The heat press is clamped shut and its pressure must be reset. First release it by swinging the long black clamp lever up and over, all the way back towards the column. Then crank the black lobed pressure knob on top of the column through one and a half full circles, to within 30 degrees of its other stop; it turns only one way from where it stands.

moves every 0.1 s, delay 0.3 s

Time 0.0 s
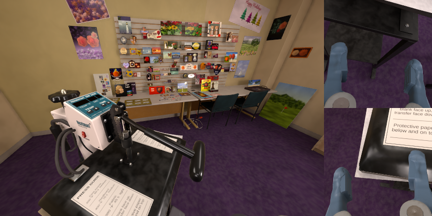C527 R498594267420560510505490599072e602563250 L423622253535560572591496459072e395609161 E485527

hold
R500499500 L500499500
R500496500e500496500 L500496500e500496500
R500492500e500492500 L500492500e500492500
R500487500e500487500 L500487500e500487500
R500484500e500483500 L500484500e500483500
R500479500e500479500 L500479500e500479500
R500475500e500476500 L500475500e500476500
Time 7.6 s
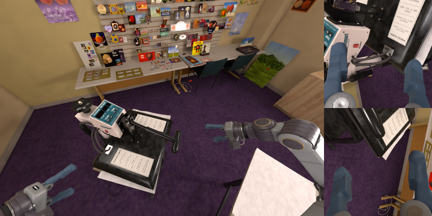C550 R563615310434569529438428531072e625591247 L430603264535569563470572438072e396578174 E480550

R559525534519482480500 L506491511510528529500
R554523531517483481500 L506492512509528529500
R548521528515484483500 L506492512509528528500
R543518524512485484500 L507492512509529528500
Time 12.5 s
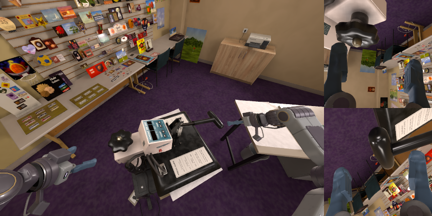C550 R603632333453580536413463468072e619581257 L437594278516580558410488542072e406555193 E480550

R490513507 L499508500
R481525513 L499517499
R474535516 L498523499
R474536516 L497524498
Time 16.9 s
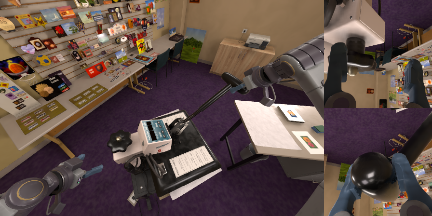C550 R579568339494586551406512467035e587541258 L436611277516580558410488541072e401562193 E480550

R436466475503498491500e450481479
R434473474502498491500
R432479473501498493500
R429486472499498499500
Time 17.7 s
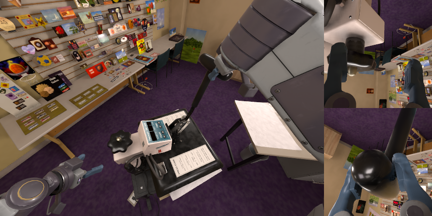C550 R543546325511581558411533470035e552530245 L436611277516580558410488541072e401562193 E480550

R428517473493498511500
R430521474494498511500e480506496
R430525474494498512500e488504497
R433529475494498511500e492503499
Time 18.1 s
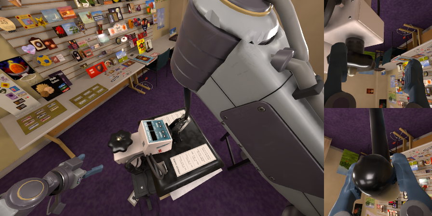C550 R519546316503583555408524469035e541532241 L436611277516580558410488541072e401562193 E480550

R435533476494498511500e494503502
R438536477494498512500e497504507
R441538478495498512500e498506512 L499500500500500500460
R444542479495498512500 L499499500500500500460
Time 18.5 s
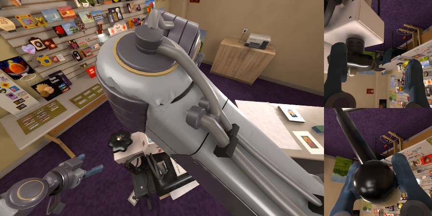C550 R497555308493586551406512467033e536534240 L436611277516580558410488541072e402562193 E480550

R446546480495498512500 L499499500500500500460
R452546482496498512500 L499499500500500500460
R456547484495498512500 L499500500500500500460
R463544487495498512500 L499500500500500500460
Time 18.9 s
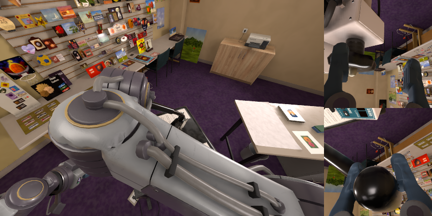C550 R476572300484587547406500467033e533537244 L436611277516580558410488541057e402562193 E480550

R468540489496498511500 L499500501500500500460
R474534491497498509500 L499500501500500500465
R479529493497499509500
R484522495
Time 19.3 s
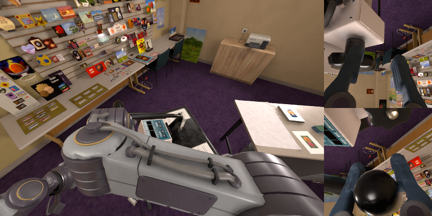C550 R466586297477586545406492467032e532541251 L436611277516580558410488541025e402562193 E480550

R487516496497499506500
R490510497
R492506498
R493503498
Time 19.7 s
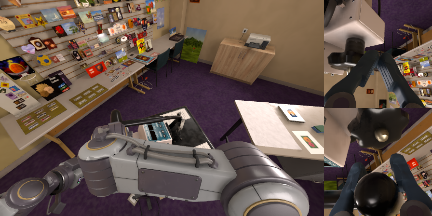C550 R462595295473586544407487467030e532544255 L436611277516580558410488541000e402562193 E480550

hold
hold
hold
hold
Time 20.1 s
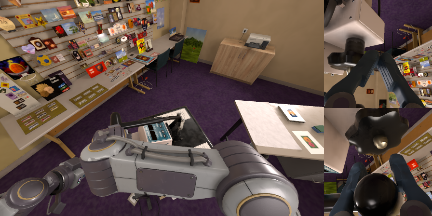C550 R461598295473586543407487467029e531545255 L436611277516580558410488541000e401562193 E480550

hold
L498499499
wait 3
R499500500500500500500
hold
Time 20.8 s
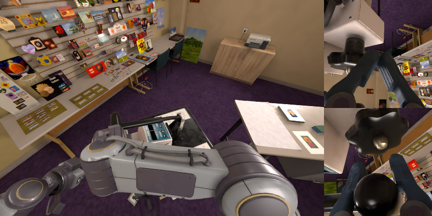C550 R461598295473586543407487467029e531545255 L436611277516580558410488541000e401562193 E480550

hold
hold
hold
R500500500500500500500
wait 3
R500499500500500500535
hold
hold
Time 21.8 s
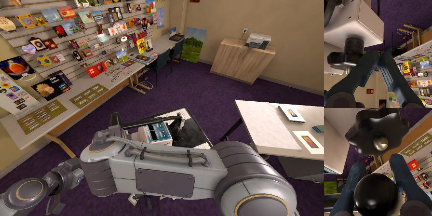C550 R461598295473586543407488467029e531545255 L435611277516580558410488541000e402562193 E480550

hold
hold
hold
hold
hold
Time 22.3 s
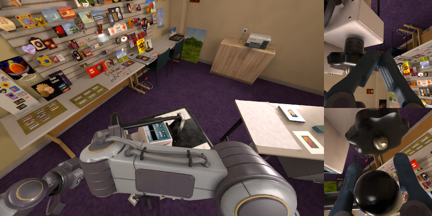C550 R461598295473586543407488467051e531545255 L435611277516580558410488541000e402562193 E480550

R500498499499500501500
R502487494499499505500
R505474488499499505500 L502501500
R512464483 L514505499501499501500
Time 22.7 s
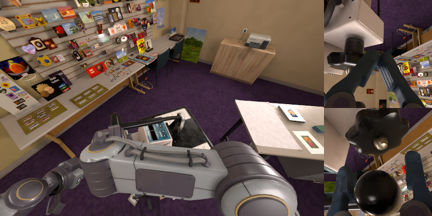C550 R461598294473586543407487467064e531545255 L435611277516580558410488541000e402562193 E480550

R518460481 L527509498502498503500
R528462483 L536511499503497504500
R537466487 L539512501503496505500
R545474493 L537513505504495505500
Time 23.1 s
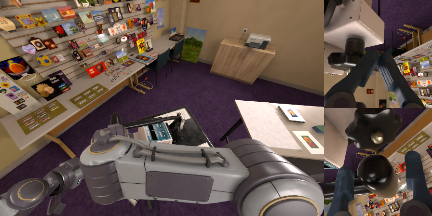C550 R464587289468585542408483466064e538539253 L439612276514580559409487540000e402561195 E480550

R552483499 L534512510505494506500
R555491504 L526510516505494507500
R556497507 L518506521505494507500
R556500508 L508504521
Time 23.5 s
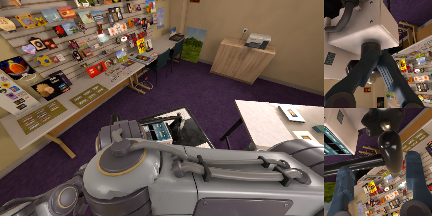C550 R477577286468585542408482466064e552533252 L451616277507578562408480535000e410554206 E480550

R556502509e553509508 L502502519
R557503510e552512507 L494501512499502498500
R553504510 L489500506497504496500
R537503508 L488499504498503496500
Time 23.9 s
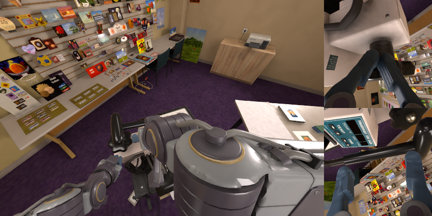C550 R496576288468585542408482466064e572534255 L457618284497575566408472528000e418552216 E480550

R518502504
hold
L496500502
hold
